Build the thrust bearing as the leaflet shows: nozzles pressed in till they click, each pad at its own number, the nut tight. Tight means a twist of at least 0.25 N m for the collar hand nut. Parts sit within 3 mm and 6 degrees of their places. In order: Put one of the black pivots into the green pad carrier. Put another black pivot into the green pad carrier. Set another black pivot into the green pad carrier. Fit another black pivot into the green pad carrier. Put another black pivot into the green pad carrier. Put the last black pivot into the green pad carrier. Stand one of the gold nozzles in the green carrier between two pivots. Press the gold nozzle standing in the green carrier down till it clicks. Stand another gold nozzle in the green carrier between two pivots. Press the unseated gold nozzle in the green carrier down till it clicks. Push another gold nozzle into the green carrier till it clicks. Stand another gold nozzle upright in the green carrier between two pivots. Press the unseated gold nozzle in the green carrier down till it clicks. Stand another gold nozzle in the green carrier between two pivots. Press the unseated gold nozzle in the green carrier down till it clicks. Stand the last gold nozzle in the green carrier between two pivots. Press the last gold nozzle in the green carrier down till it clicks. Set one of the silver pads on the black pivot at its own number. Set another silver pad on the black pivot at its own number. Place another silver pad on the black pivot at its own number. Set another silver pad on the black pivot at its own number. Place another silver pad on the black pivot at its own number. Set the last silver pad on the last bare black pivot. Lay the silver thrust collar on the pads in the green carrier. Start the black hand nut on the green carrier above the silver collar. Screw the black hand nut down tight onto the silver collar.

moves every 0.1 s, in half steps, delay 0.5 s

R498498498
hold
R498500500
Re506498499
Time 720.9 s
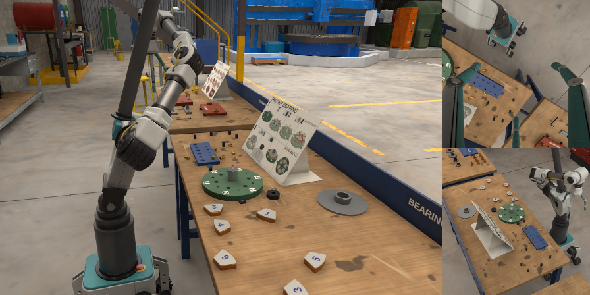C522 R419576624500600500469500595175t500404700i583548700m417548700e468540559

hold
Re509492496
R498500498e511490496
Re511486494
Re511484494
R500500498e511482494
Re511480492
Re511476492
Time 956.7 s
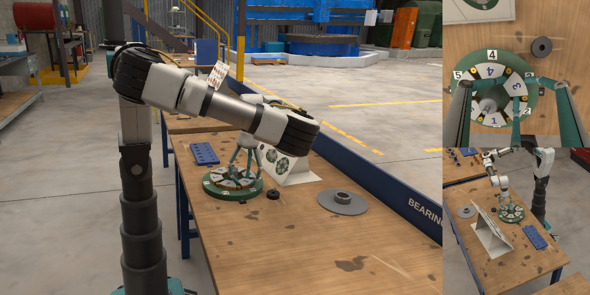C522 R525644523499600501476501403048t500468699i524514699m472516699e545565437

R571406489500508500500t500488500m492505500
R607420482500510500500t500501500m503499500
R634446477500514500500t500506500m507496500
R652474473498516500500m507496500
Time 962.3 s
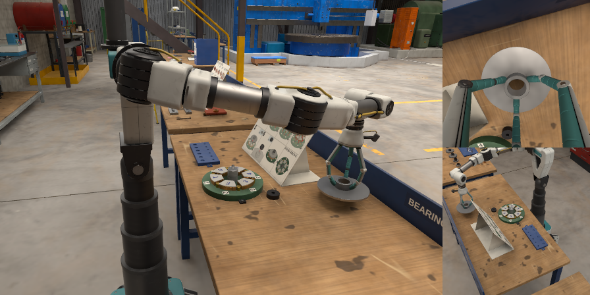C522 R610632508500600500454500411051t500469698i528517699m473516699e549551442

R386386530500458500500
R359424537498456500500
R343456542498456500500
R337476544498454500500
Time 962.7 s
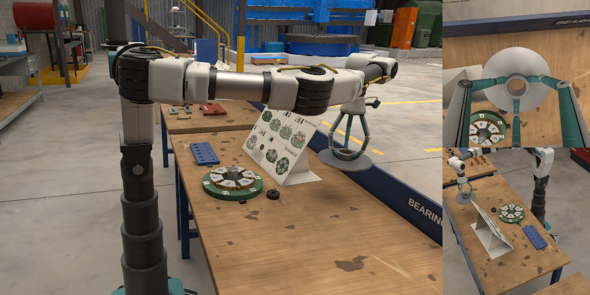C522 R607604509500600500470500404051t500469698i529517699m473516699e550538439

R335484544500454500500e499498496
R334488544500454502500e500486502
R334486544500456502500e499482515
R332490545500456502500e501488524
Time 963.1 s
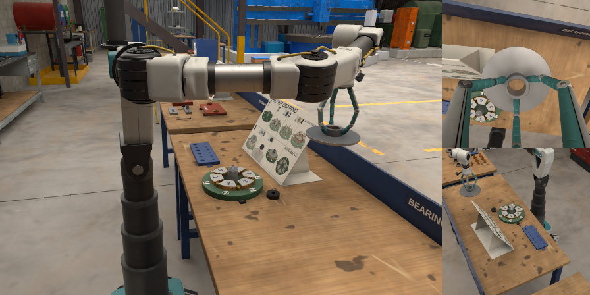C522 R593586513500600500493500400051t500469698i529517699m473516699e550530436

R334488544500456502500e501498536
R334494544500456502500e501504553
R335500544498458502500e500504559
R347524542498460500500e499516564
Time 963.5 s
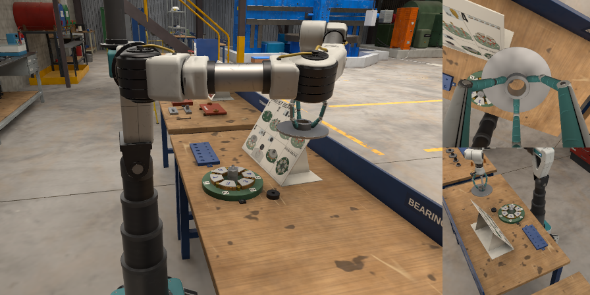C522 R568585520501600500518500402051t500469698i529517699m473516699e550530435

R363558536500462500500e496534562
R393598526500464500500e496558548
R424624520500466502500e496570529
R451640512500470502500e495582513
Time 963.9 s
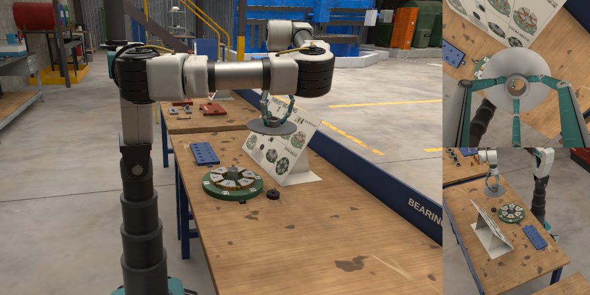C522 R542585527500600500541500409051t500469698i528517699m473516699e550529440

R465642507500472502500e493582506
R473626506500478500500e493570504
R478600504500484500500e493554504
R484560503e495532503
